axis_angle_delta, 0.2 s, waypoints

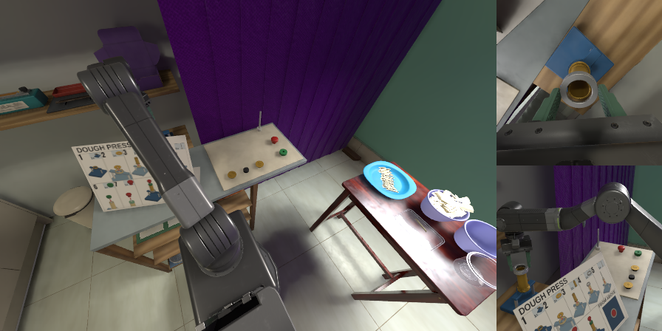R 765 119 211, 0 0 -100, 72 70 0, 59. Base. Camera -99 -32 715, 56 -27 -79, -44 -90 0

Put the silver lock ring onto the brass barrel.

position: 0.0 0.0 -1.8; rotation: 0.08 -1.00 -0.01 0.1; gripper: 4.9
base: 0.0 0.0 0.0
